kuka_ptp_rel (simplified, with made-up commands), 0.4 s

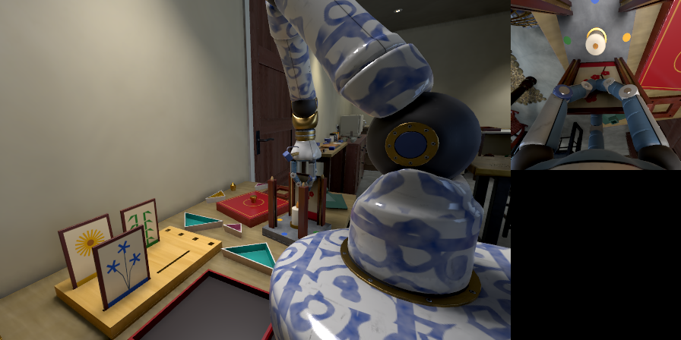R joints 11 35 -51 116 35 45 -37, 300 -333 145, -3 -4 -100, 69 -72 1, 0, tips 0 -6 146, 6 3 146, -10 7 146. Torso joints 570. Base. Camera 93 342 364, 49 -84 -23, -87 -49 -3

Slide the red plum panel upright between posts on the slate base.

PTP_REL {A1 0.79, A2 0.74, A3 0.94, A4 0.04, A5 0.77, A6 -0.76, A7 -0.54}
GRIP(1.5)
SET_thumb({thumb_x 0.0, thumb_y -18.8, thumb_z 10.9})
SET_index({index_x 20.4, index_y 11.3, index_z 14.8})
SET_middle({middle_x -22.3, middle_y 14.2, middle_z 15.1})
